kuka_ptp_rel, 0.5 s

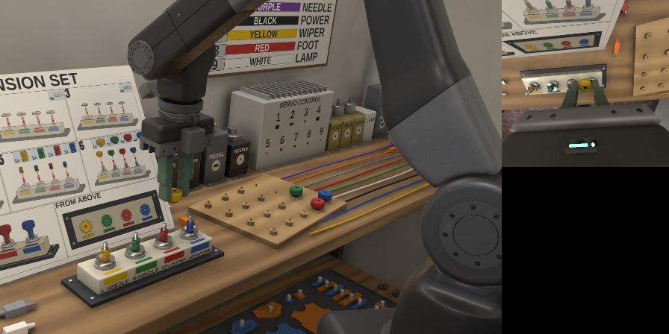R joints -45 39 93 0 48 13, 439 282 109, 0 -1 -100, 54 -84 1, 27. Torso joints 462. Base. Camera -448 431 492, 90 -28 -34, -25 -96 11

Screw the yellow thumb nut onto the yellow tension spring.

PTP_REL {A1 -13.52, A2 0.40, A3 -0.15, A4 0.03, A5 -0.27, A6 13.51}
GRIP(13.3)
